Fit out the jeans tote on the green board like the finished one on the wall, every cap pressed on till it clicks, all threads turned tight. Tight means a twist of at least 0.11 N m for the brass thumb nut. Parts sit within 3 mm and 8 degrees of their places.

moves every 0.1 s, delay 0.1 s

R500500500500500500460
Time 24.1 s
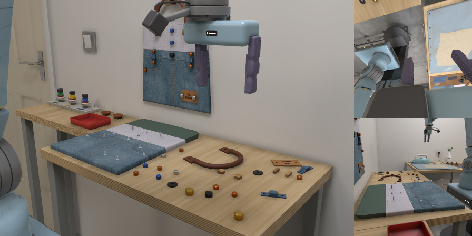C516 R510527385500600500576500435072e429469393

R501504503500500500460
R503510509500500500460
R507519516500500500466
R509527522
R511533526
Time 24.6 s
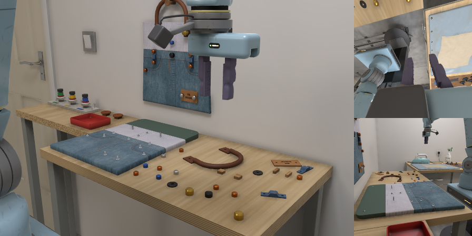C516 R512533390500600500576500435025e431469394

R512536530
R513537531
R512537531
R512538531
R513537531
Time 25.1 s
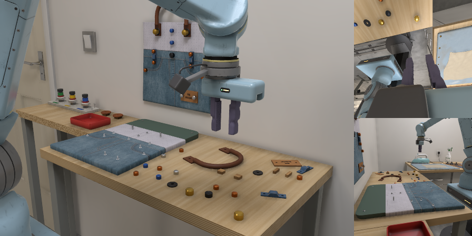C516 R520555408500600500576500435025e445474395

R513537531
R512537531
R512538531
R513538531500501500500e533519509
R512535529
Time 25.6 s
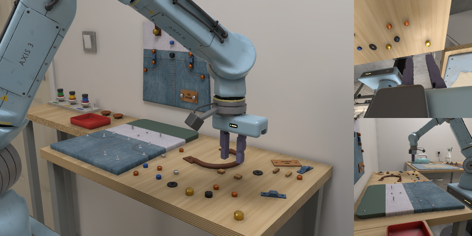C516 R526574423500600499576500435025e459480398

R511533526
R508527519
R504521510
R501513503
R500505501
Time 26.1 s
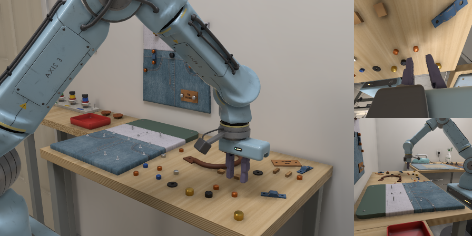C516 R530589434500600500576500435025e472489404

hold
hold
R500500500
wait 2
R500508501
R500515501
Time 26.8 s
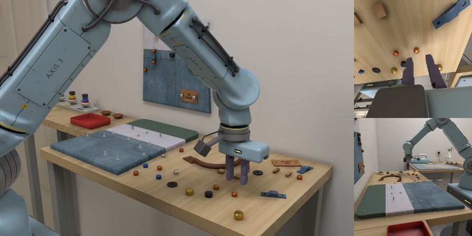C516 R531590434500600500576500435025e473490404

R500517501
R499515500
R500511500
R500508500
R500505500
